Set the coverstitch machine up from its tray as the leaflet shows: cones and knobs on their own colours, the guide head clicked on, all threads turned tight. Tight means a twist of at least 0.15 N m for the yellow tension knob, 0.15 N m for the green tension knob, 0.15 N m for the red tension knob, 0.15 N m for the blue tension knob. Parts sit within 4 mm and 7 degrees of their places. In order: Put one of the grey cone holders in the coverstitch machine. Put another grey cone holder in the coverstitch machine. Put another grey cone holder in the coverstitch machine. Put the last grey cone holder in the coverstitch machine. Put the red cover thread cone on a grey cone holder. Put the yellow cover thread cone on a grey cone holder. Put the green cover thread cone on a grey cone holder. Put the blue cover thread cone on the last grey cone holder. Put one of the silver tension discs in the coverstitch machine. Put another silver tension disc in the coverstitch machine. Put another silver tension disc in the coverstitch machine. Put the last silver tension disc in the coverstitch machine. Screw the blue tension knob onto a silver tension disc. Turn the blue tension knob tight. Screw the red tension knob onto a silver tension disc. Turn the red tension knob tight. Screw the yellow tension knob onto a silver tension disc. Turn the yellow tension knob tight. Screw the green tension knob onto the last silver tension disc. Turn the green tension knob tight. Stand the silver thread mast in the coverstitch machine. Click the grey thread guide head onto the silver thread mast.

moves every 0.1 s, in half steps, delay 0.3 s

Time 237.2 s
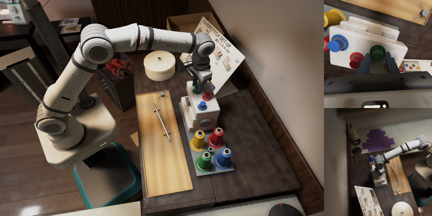C553 R532671403499600500447500585032e445591382

R500500500500404500500
R500500500500404500500
R500500500500404500500
R498500501500404500500
R500498500500410500500
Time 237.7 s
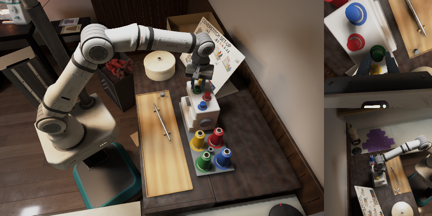C553 R532671403500600500401500515032e445591382

R500498500500442500500
hold
hold
hold
R500500500500502500467
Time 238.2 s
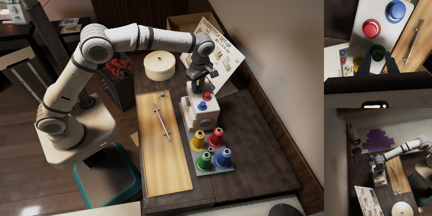C553 R532671403500600500419500442032e445591382

hold
R500500500500502500500
R500500500500508500500
R498500499500532500500
R498500499500560500500
R498500499500576500500
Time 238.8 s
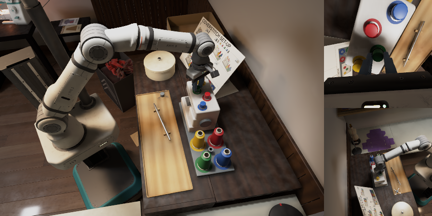C553 R533671403500600500419500441025e445591382

R498500499500580500500
R498500499500580500500
R498500499500580500500
R498500499500582500500
R498500499500582500500
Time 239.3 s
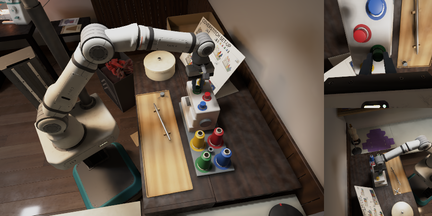C553 R533671403500600500401500489024e445591382

R498500499500582500500
R498500499500582500500
R498498499500582500500
R498498499500576500500
R498498499500550500500
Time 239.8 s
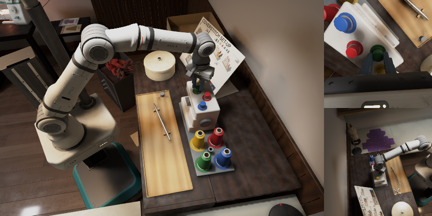C553 R533671403499600500419499559024e445591382

R498498501500522500500
hold
hold
hold
hold
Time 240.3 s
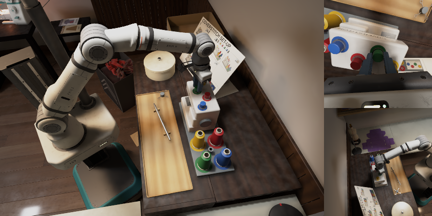C553 R532671403500600500457500590024e445591381

R489484499500500500510
R478472496498490499506
R460468493493464498500
R453486491489440499500
R455502488485422500500
R455504488484414503500
R455504488483412505500
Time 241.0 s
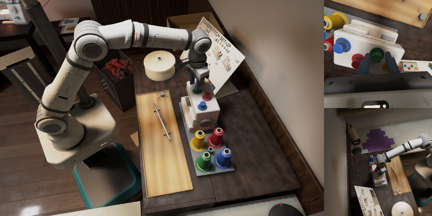C553 R528667402501600498447502585031e440587381

R457506490481412506500
R462506491481412508500
R462504491481414512500
R464506490479414515500
R466506489479414515500
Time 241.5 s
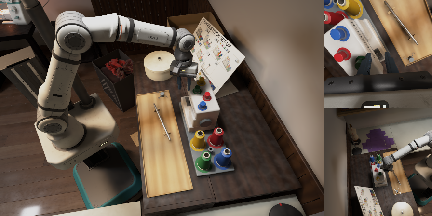C553 R516668400505599485403508523030e430580382

R466504491478414517500
R464504492477416519500
R466506491475416522500
R468506491476416524500
R468508491475418528500
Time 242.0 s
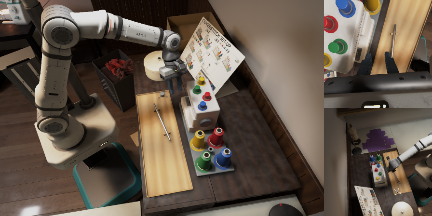C553 R506670397509596472417493445030e422576382

R468510491473420529500
R470514490472420531500
R471516492472420533500
R472520491471422536500
R475522493471424536500
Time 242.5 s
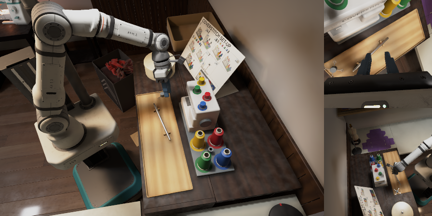C553 R498672395513591460482463409030e417573383

R477526494470426538500
R482530495470426540500
R486536494469428543500
R490538495468428545500
R493540496466430548500
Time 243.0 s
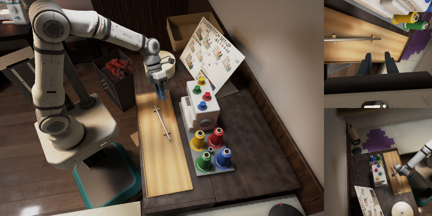C553 R491677393518584448557448436030e415573386

R497542497466432548500
R499548496468436547500
R501552498471444544500
R502560499480464531500
R500570500490482515500
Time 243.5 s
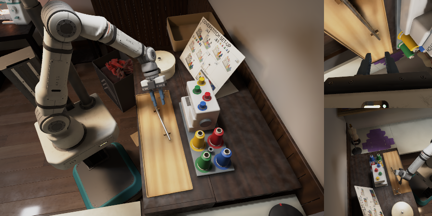C553 R488688392521575437597474502030e421578393

R500570500
R500558500
R500534500500500500500
hold
hold
